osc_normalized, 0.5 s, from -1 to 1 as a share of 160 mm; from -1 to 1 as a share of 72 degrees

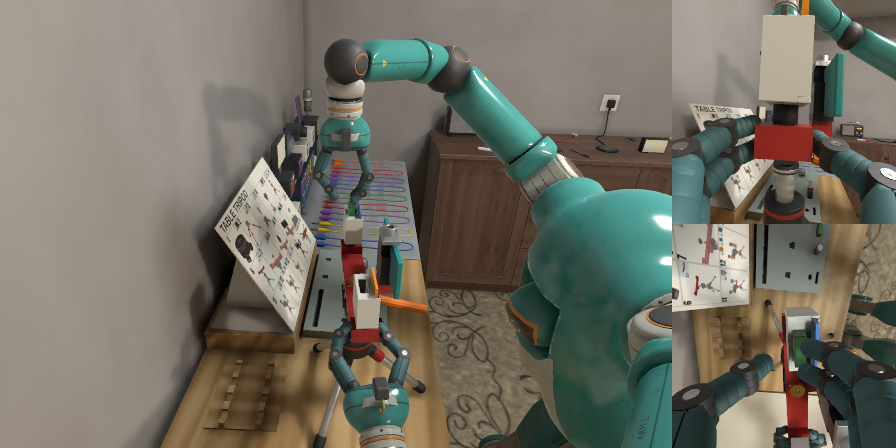R 494 -117 401, 0 0 -100, -99 -13 0, 21, tips 0 -18 145, 12 21 148, -12 19 148. L 444 122 276, 18 -92 34, -98 -19 0, 35, tips 0 27 145, 12 -26 146, -12 -25 146. Base. Camera 453 655 747, 6 -88 -47, -100 -8 1

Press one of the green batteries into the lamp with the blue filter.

[0.000, -0.002, 0.005, 0.000, 0.000, 0.000, 0.72, 0.000, 0.000, 0.000, 0.000, -0.034, -0.011, 0.000, -0.009, -0.006, 0.000, 0.000, 0.000, 0.000, 0.000, 0.000, 0.67, 0.000, 0.000, 0.000, 0.000, 0.000, 0.000, 0.000, 0.000, 0.000, 0.000, 0.000, 0.000]
